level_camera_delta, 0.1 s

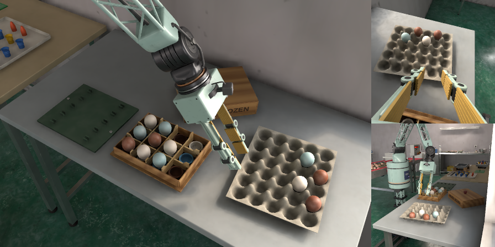R 143 765 618, 49 84 -24, -42 -1 -91, 50. Base. Camera 876, 0 72 69, 100 -1 0

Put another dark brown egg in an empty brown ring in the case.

R556500474500500498500
